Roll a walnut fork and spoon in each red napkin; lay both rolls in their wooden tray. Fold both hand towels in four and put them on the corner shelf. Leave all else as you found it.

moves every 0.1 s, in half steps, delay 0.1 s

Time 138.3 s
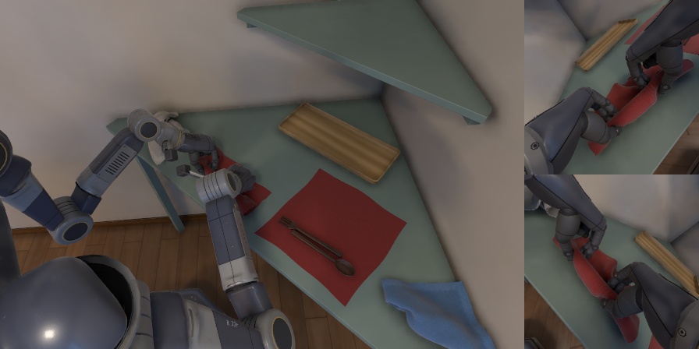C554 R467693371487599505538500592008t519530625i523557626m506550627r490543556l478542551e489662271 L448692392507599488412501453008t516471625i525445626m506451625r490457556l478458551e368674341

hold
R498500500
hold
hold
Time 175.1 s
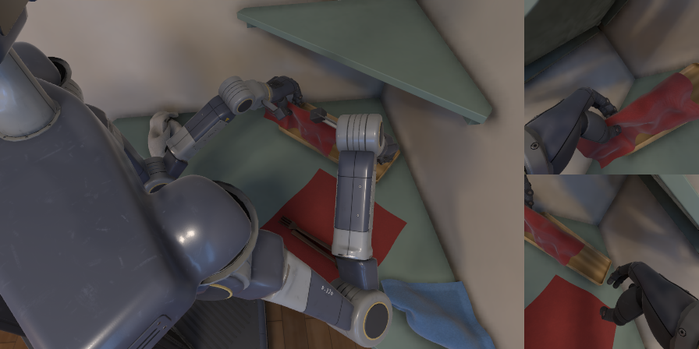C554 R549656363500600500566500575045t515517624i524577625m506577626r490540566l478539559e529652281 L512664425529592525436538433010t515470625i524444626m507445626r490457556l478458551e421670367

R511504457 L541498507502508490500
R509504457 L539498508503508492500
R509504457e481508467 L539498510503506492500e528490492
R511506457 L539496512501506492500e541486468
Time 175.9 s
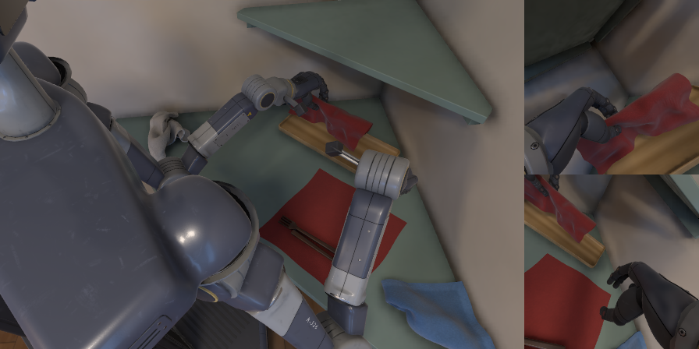C554 R554659344500600500566500575045t515517624i524577625m506577626r490540566l478539559e519657267 L532664429541588524434547441010t515470625i524444626m507445626r490457556l478458551e434664362

R505502479 L532498517e519486521
R499500492 L532500515503500496500e514486526
L532500517e511486530
L530502517503500496500e513486530
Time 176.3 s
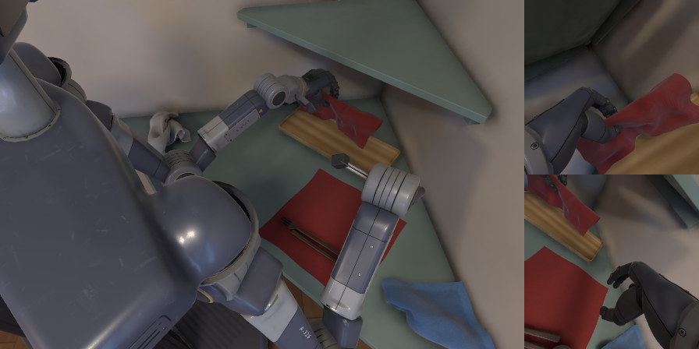C554 R556660339500600500566500575045t515517624i524577625m506577626r490540566l478539559e515658264 L540664432543587525435549442010t515470625i524444626m507445626r490457556l478458551e438661366

L530502517e517484523
L530502517503500496500
L529502519
L527504518502500498500
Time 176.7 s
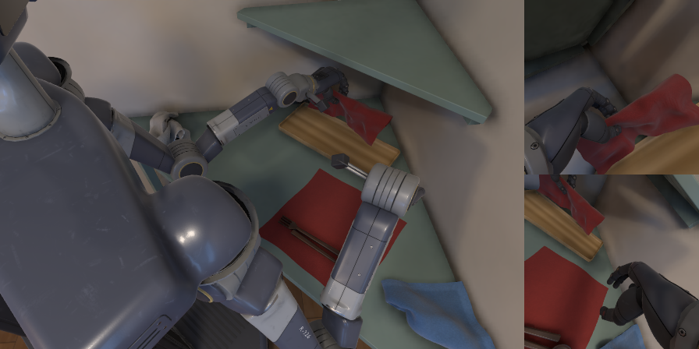C554 R556660339500600500566500575045t515517624i524577625m506577626r490540566l478539559e516658264 L547665436545585527436551443010t515470625i524444626m507445626r490457556l478458551e442657371

L527504518502500498500
L523504520503500496500
L512500512
hold
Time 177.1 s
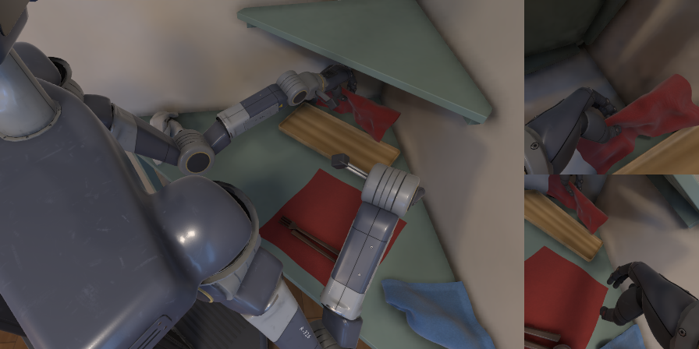C554 R556660339500600500566500575045t515517624i524577625m506577626r490540566l478539559e516658264 L553666440546585528436553444010t515470625i524444626m507445626r490457556l478458551e446653374

hold
L496498499
hold
hold
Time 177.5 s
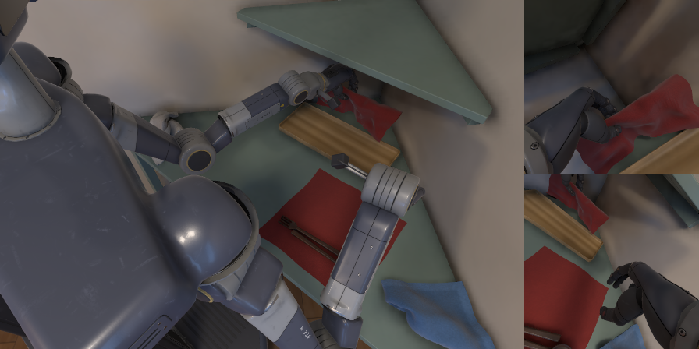C554 R556660338500600500566500575045t515517624i524577625m506577626r490540566l478539559e516658264 L554666441546584528437554444010t515470625i524444626m507445626r490457556l478458551e446652374

hold
hold
hold
hold
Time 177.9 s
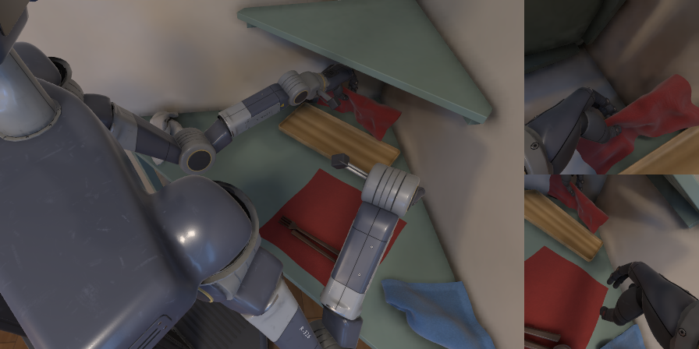C554 R556660339500600500566500575045t515517624i524577625m506577626r490540566l478539559e516658264 L554667441546584528437554444010t515470625i524444626m507445626r490457556l478458551e446652375

hold
hold
hold
hold
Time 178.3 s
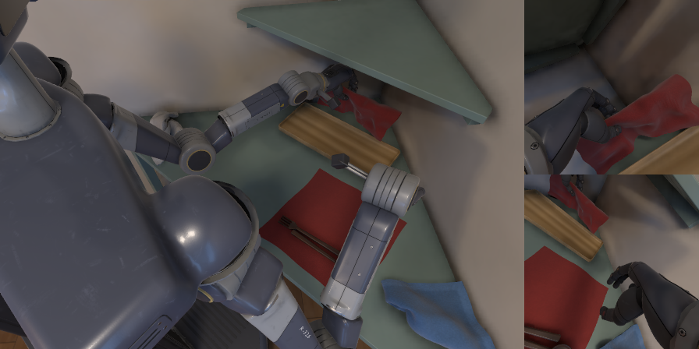C554 R556660339500600500566500575045t515517624i524577625m506577626r490540566l478539559e516658264 L554667441546584528437554444010t515470625i524444626m507445626r490457556l478458551e446652374

hold
L498506500497500504500
L496512499493500505500
L496514499493500505500
L496516499493500505500
L494514499493500507500
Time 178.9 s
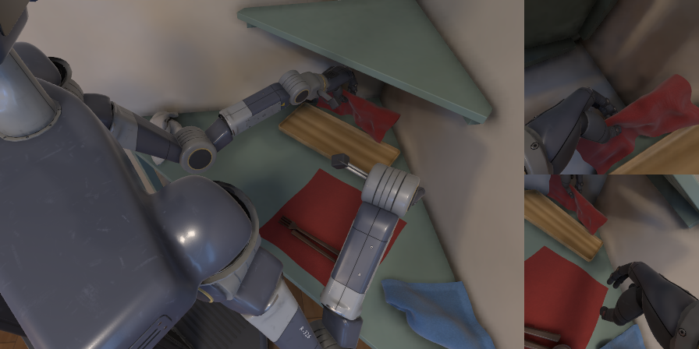C554 R556660339500600500566500575045t515517624i524577625m506577626r490540566l478539559e516658264 L554669441544586525435550442010t515470625i524444626m507445626r490457556l478458551e447651375

L494514497493500507500
L493514495491500509500
L489514492488500510500
L486514488486500512500
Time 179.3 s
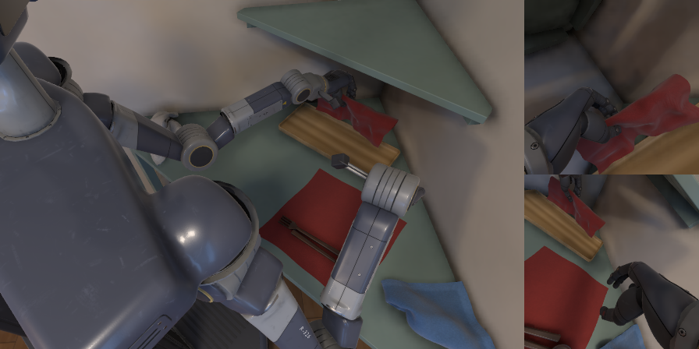C554 R556660339500600500566500575045t515517624i524577625m506577626r490540566l478539559e516658264 L553673440539590520432542440010t515470625i524444626m507445626r490457556l478458551e448650376

L484514483486500512500
L483512481486500512500
L481512481486500512500e507494491
L481514481486500512500e510494489
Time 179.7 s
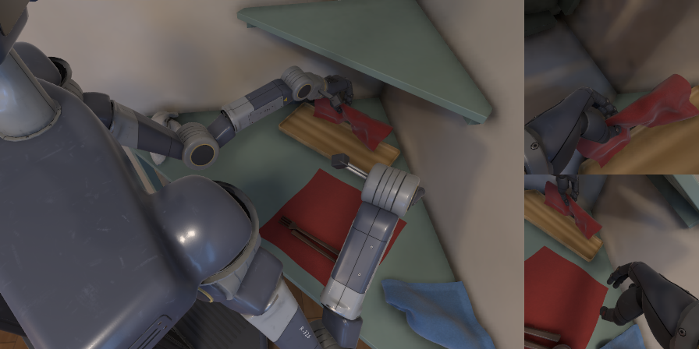C554 R556660339500600500566500575045t515517624i524577625m506577626r490540566l478539559e516658264 L550677436530595510429529436010t515470625i524444626m507445626r490457556l478458551e449649376

L482514483486500512500e509492493
L484514485486500512500e510488498
L486514488488500512500
L486514488488500510500
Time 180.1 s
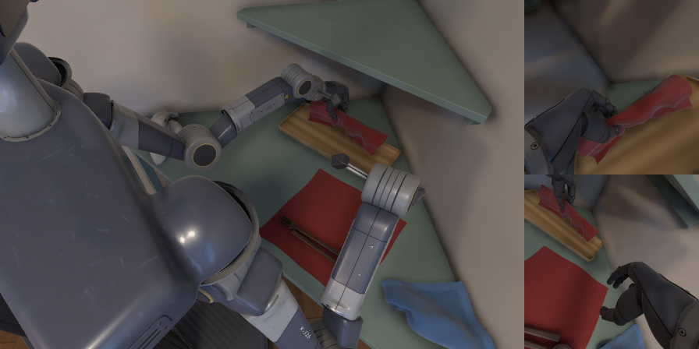C554 R556660338500600500566500575045t515517624i524577625m506577626r490540566l478539559e516658264 L547680433523597501428518433010t515470625i524444626m507445626r490457556l478458551e451648374

L486514488486500510500
L488516488486500512500
L489514490488500512500
L489512492488500510500e514480504
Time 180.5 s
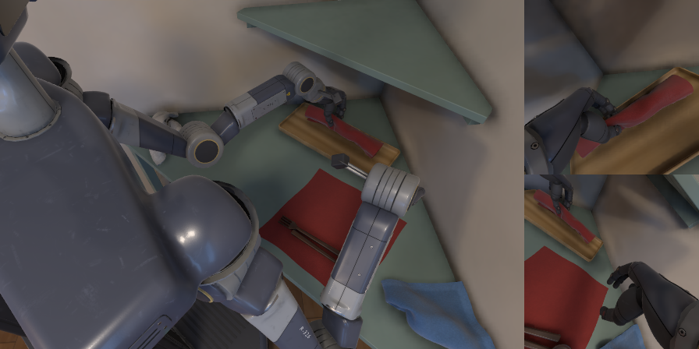C554 R556660339500600500566500575045t515517624i524577625m506577626r490540566l478539559e516658264 L544684429513599490426503432010t515470625i524444626m507445626r490457556l478458551e452646375

L489512492488500510500e516478502
L489510490491500509500e512482502
L489508490493500507500e508490499
L489508490493500505500e509492497
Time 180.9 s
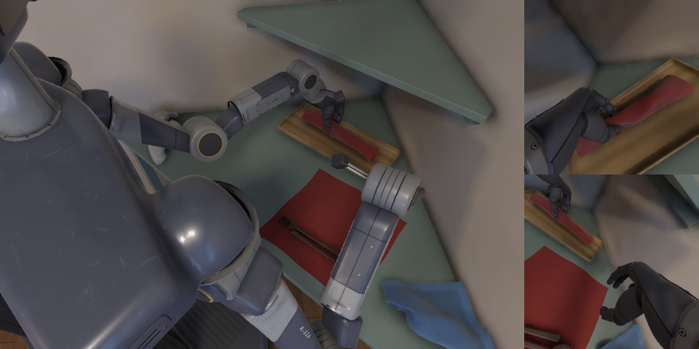C554 R556660339500600500566500575045t515517624i524577625m506577626r490540566l478539559e515658264 L542687427506598483427492432010t515470625i524444626m507445626r490457556l478458551e455642375

L491508493493500505500e508488499
L491508493493500505500e508488501
L491508493495500505500e506490501
L493506495495500505500e506486501
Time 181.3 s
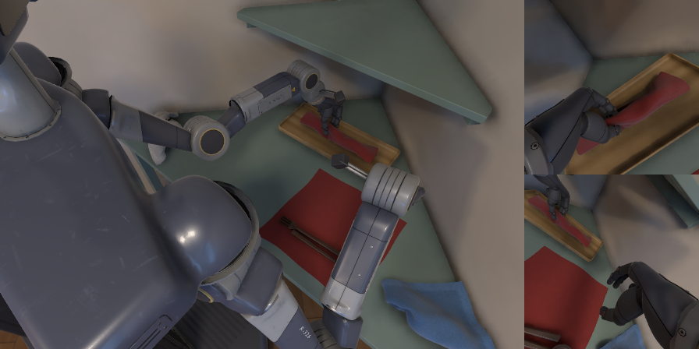C554 R556660339500600500566500575045t515517624i524577625m506577626r490540566l478539559e516658264 L540689425501597477427485433010t515470625i524444626m507445626r490457556l478458551e456641375

L493504495495500505500e508486503
Le506492503
L496500497498500500500
hold
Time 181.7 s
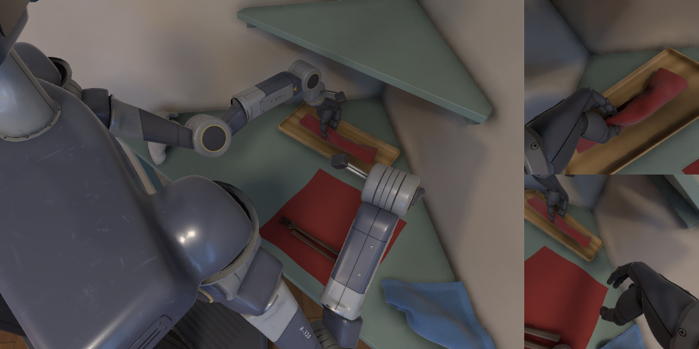C554 R556660338500600500566500575045t515517624i524577625m506577626r490540566l478539559e516658264 L539690424498597474428480434010t515470625i524444626m507445626r490457556l478458551e458639375

hold
hold
hold
L496500499
hold
L496500499
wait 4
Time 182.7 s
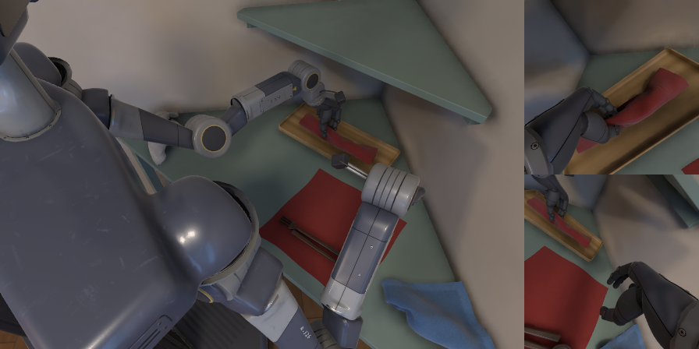C554 R556660339500600500566500575045t515517624i524577625m506577626r490540566l478539559e516658264 L539691424498596473428480434010t516470625i524444626m507445626r490457556l478458551e457639375

hold
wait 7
L500500502
L503502507502500498500
L505502509505500497500
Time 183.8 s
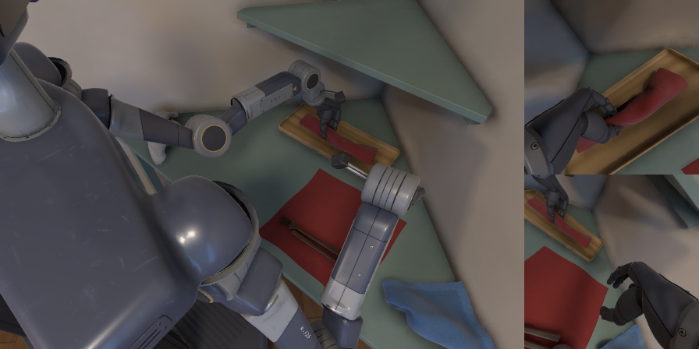C554 R556660339500600500566500575045t515517624i524577625m506577626r490540566l478539559e516658264 L539691424498596473428480434010t516470625i524444626m507445626r490457556l478458551e458639375

L505502509
L505502509502500498500e504486503
L504502511503500496500e506488501
L505502509505500497500
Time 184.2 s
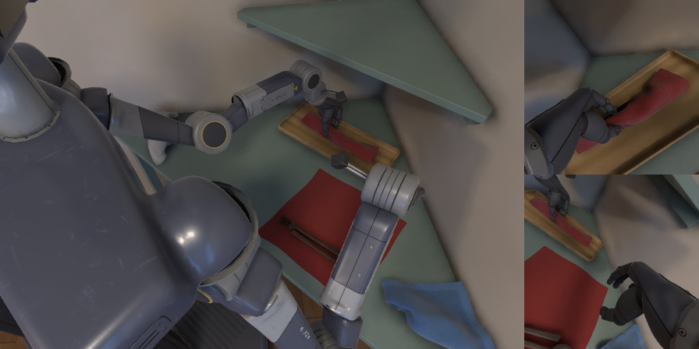C554 R556660338500600500566500575045t515517624i524577625m506577626r490540566l478539559e516658264 L541691426500597475427483433010t516470625i524444626m507445626r490457556l478458551e458637376

L505504509
L505504509503500496500
L503504509503500496500
L499504504
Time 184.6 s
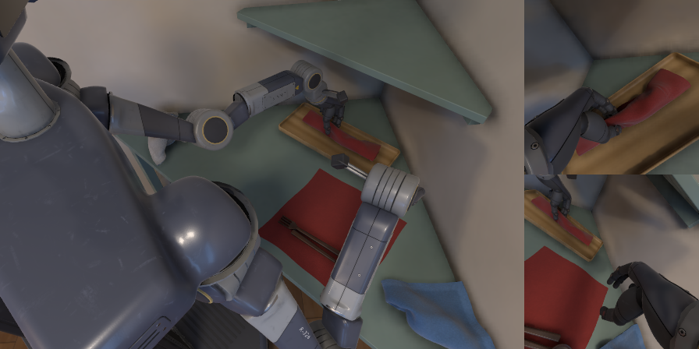C554 R556660338500600500566500575045t515517624i524577625m506577626r490540566l478539559e516658264 L543691428502597477427486433010t516470625i524444626m507445626r490457556l478458551e459636377

hold
hold
L498498500
hold
hold
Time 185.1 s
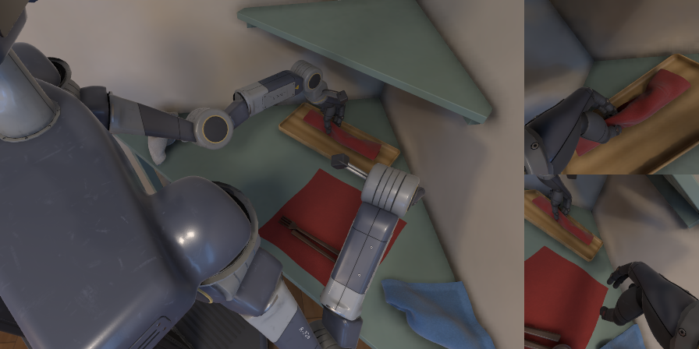C554 R556660338500600500566500575045t515517624i524577625m506577626r490540566l478539559e516658264 L543691429502598478427486433010t516470625i524444626m507445626r490457556l478458551e459635377

hold
L496500499
L496498499
hold
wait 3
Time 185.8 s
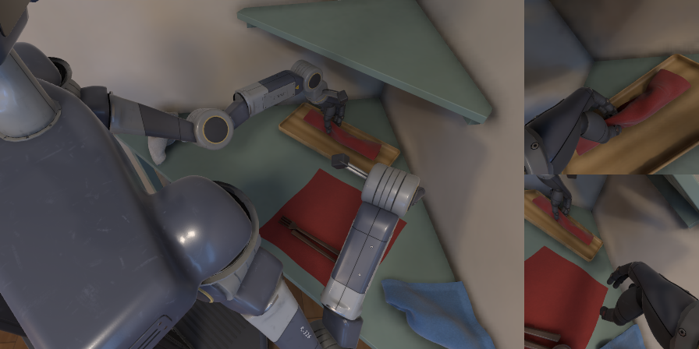C554 R556660339500600500566500575045t515517624i524577625m506577626r490540566l478539559e516658264 L543691429502598478427487433010t516470625i524444626m507445626r490457556l478458551e459635377

Lt500486496i499503499m499505497r500501502l500500501
Lt500497498i500494500m499494499r500501503l501501504
Lt499506499i500487500m499486499r500503508l501502507
Lt499509499i500486499m499486499r500502505l500501504
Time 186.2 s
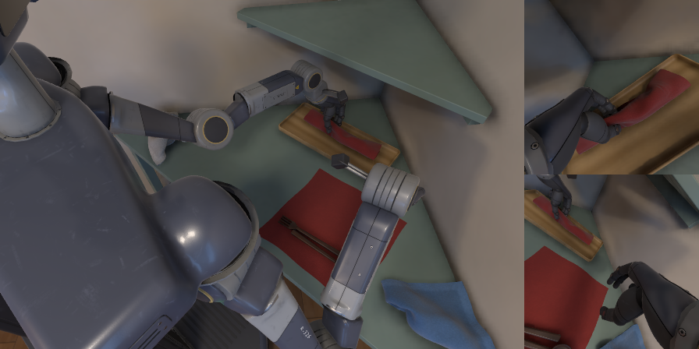C554 R556660339500600500566500575045t515517624i524577625m506577626r490540566l478539559e516658264 L543691429502598478427487433012t516468624i524441626m507441626r490458558l478459553e459635377

L498498500m500489500r500501503
Li500496500m500496500r500500502l500500502
Lt500501500l500500502
Lr500500502
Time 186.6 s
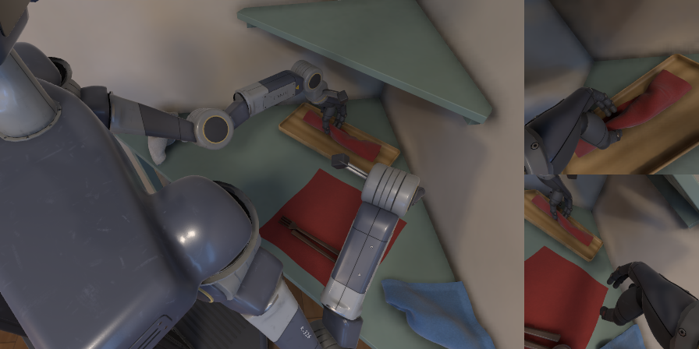C554 R556660339500600500566500575045t515517624i524577625m506577626r490540566l478539559e516658264 L543691429502598478427487433033t515477624i524429625m506429625r490459563l478460558e459635377

Lr500500502l500500501
hold
hold
Ll501501501
hold
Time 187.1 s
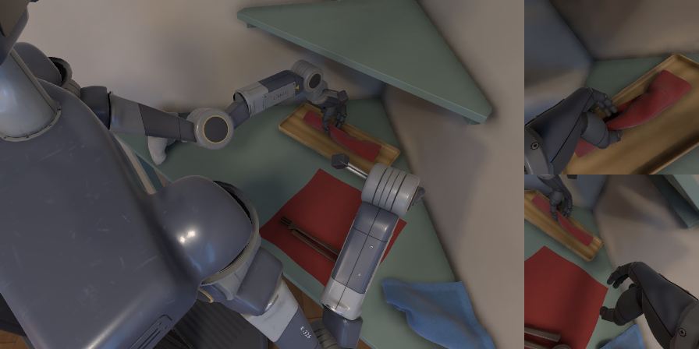C554 R556660339500600500566500575045t515517624i524577625m506577626r490540566l478539559e516658264 L543691429502598478427487433033t515477624i523430625m506429625r490459566l479461560e459635377

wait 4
L496496499
hold
hold
hold
L496494499505500497500
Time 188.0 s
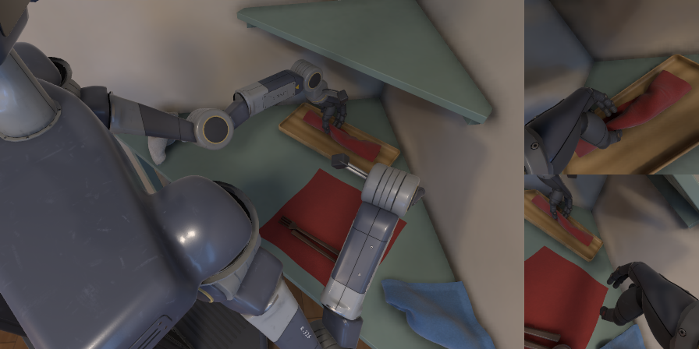C554 R556660339500600500566500575045t515517624i524577625m506577626r490540566l478539559e516658264 L543690429502598478427487433033t515477624i523430625m506429625r490459566l479461560e459635377

L494488499509500491500e489528482
L494482497512500490500e483534481
L495478495510500489500e484532483
L495478495509500491500e484528485
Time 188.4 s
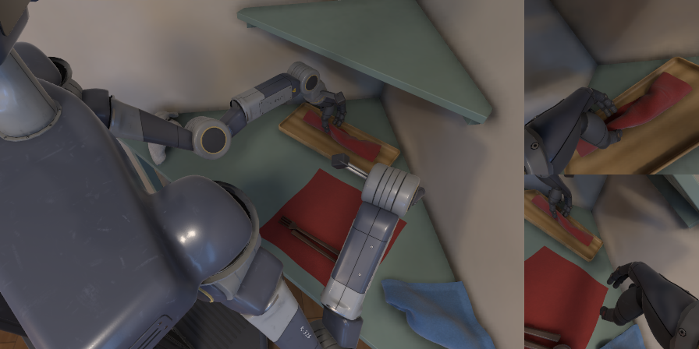C554 R556660339500600500566500575045t515517624i524577625m506577626r490540566l478539559e516658264 L543689429506598483427493432033t515477624i523430625m506429625r490459566l479461560e457640373

L493482493509500491500e484526483
L487484490512500490500e477532478
L482484487514500488500e470540473
L473486478514500486500
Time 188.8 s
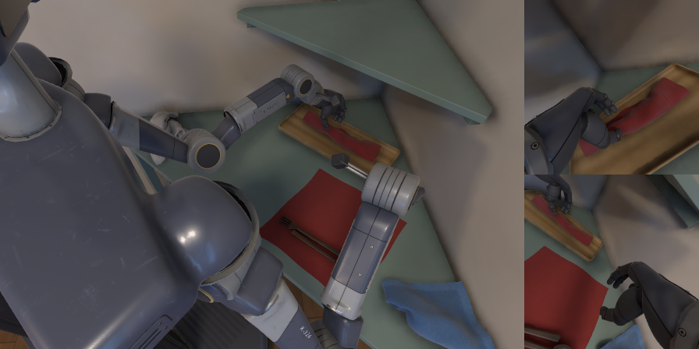C554 R556660339500600500566500575045t515517624i524577625m506577626r490540566l478539559e516658264 L542684428514599492427505432033t515477624i523430625m506429625r490459566l479461560e453648369

L466486472514500486500
L458488469514500488500
L455488467514500488500
L453488464514500488500
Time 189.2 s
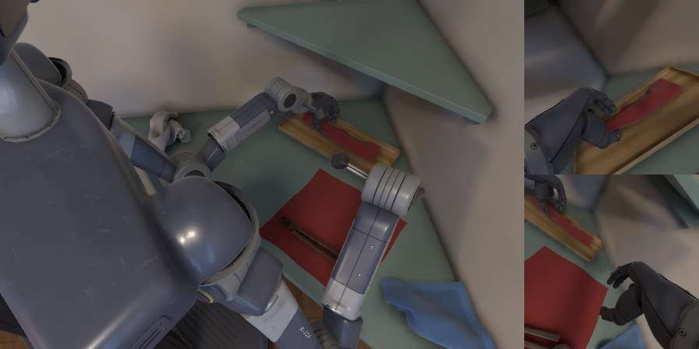C554 R556660338500600500566500575045t515517624i524577625m506577626r490540566l478539559e516658264 L536682422524597503428520434033t515477624i523430625m506429625r490459566l479461560e442659361

L451488466514500488500t500504500i500496500m500496500
L450488468511496494500
L450488470506494499500
L446488471506492503500m500499500
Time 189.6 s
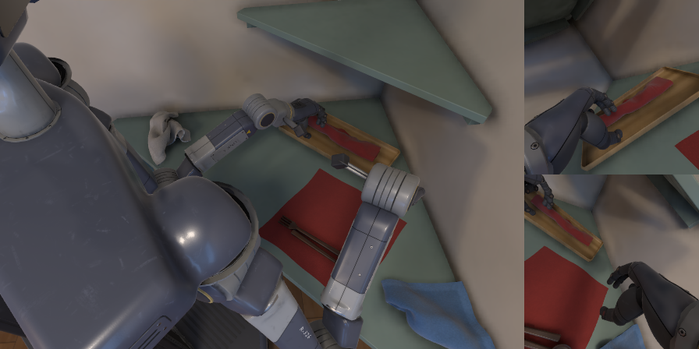C554 R556660339500600500566500575045t515517624i524577625m506577626r490540566l478539559e516658264 L525679415531594513431532436038t515479624i524427625m506427625r490459566l479461560e428668355

L442490473508492503500
L438488472506492503500
L434488471506492503500
L429488473506492503500
